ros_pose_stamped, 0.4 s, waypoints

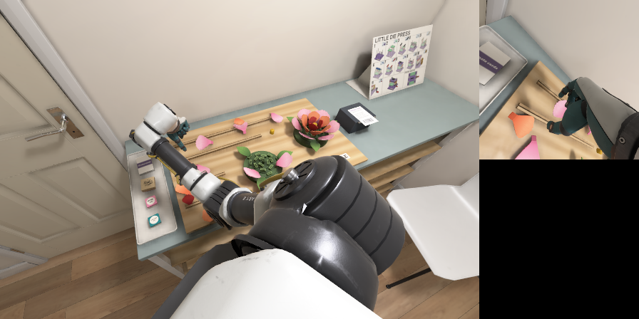R 538 -356 100, -19 -14 -97, 84 -54 -9, 39, tips 15 10 124, 15 84 125, 6 43 74, -10 40 66, -21 39 60. Base. Head -53 53. Camera 37 -63 691, 36 -48 -80, -80 -60 0
pose: {position: {x: 0.5385, y: -0.3556, z: 0.0996}, orientation: {x: 0.870, y: 0.478, z: -0.120, w: 0.015}}
gripper: {position: 0.0392}
thumb: {thumb_x: 0.0150, thumb_y: 0.0095, thumb_z: 0.1243}
index: {index_x: 0.0148, index_y: 0.0842, index_z: 0.1254}
middle: {middle_x: 0.0062, middle_y: 0.0434, middle_z: 0.0743}
ring: {ring_x: -0.0099, ring_y: 0.0400, ring_z: 0.0662}
little: {little_x: -0.0214, little_y: 0.0392, little_z: 0.0598}
base: {forward: 0.0000, left: 0.0000, turn_left: 0.000}
head: {pan: -0.926, tilt: 0.919}

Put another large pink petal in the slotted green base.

pose: {position: {x: 0.5378, y: -0.4386, z: 0.0750}, orientation: {x: 0.905, y: 0.336, z: -0.211, w: 0.152}}
gripper: {position: 0.0391}
thumb: {thumb_x: 0.0150, thumb_y: 0.0094, thumb_z: 0.1243}
index: {index_x: 0.0148, index_y: 0.0843, index_z: 0.1254}
middle: {middle_x: 0.0063, middle_y: 0.0434, middle_z: 0.0744}
ring: {ring_x: -0.0099, ring_y: 0.0400, ring_z: 0.0663}
little: {little_x: -0.0213, little_y: 0.0390, little_z: 0.0601}
